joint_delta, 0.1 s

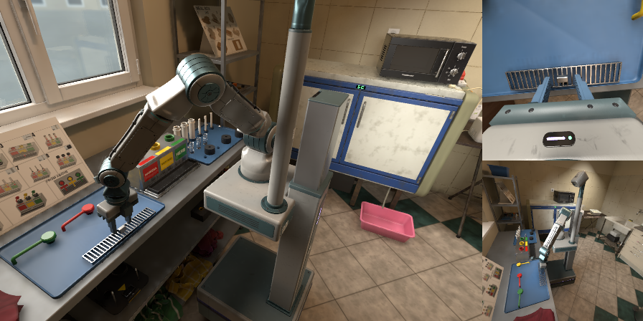R joints -85 45 -31 106 26 31 40, 331 446 850, 16 1 -99, 3 -100 0, 46. Torso joints 527. Base. Camera -289 776 1483, 41 -74 -52, -86 -51 5

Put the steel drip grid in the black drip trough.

R509515513500508482495500 B500500500
